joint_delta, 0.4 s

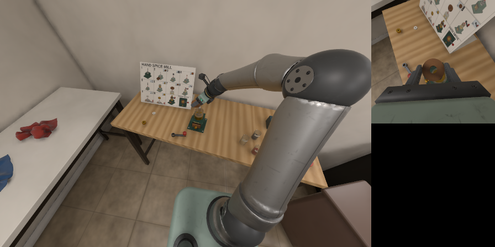R joints 16 23 30 108 31 32 104, 569 184 201, 27 51 -81, 88 -47 0, 57. Torso joints 550. Base. Head 9 51. Camera 7 162 695, 62 9 -78, 15 -99 0

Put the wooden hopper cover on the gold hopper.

R523503496496505515475490
